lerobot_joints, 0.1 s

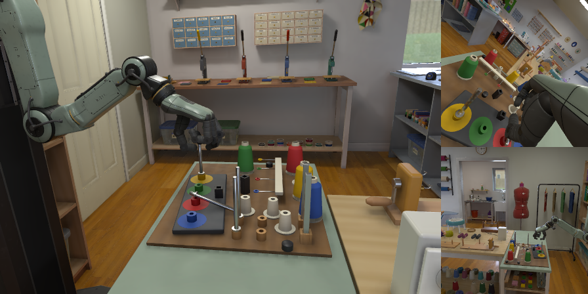R joints -3 -3 124 1 -78 -8, 550 44 1008, 12 -7 -99, 98 18 10, 9, tips 22 36 128, 24 76 131, 8 53 90, -13 48 80. Torso joints 775. Camera 846 -699 1282, -30 90 -31, 95 30 -4
{"j1.pos": -3.3, "j2.pos": -3.2, "j3.pos": 124.2, "j4.pos": 0.6, "j5.pos": -77.9, "j6.pos": -8.5, "grip.pos": 8, "thumb_x.pos": 21.8, "thumb_y.pos": 36.0, "thumb_z.pos": 128.4, "index_x.pos": 23.7, "index_y.pos": 76.2, "index_z.pos": 130.6, "middle_x.pos": 8.3, "middle_y.pos": 52.6, "middle_z.pos": 89.8, "ring_x.pos": -13.5, "ring_y.pos": 48.1, "ring_z.pos": 79.6, "t1.pos": 775.2}

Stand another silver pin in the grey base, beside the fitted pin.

{"j1.pos": -5.2, "j2.pos": -2.7, "j3.pos": 122.0, "j4.pos": -6.0, "j5.pos": -76.7, "j6.pos": 2.4, "grip.pos": 8, "thumb_x.pos": 22.2, "thumb_y.pos": 35.3, "thumb_z.pos": 128.5, "index_x.pos": 23.6, "index_y.pos": 76.6, "index_z.pos": 130.6, "middle_x.pos": 8.3, "middle_y.pos": 52.6, "middle_z.pos": 89.9, "ring_x.pos": -13.5, "ring_y.pos": 48.1, "ring_z.pos": 79.7, "t1.pos": 775.3}
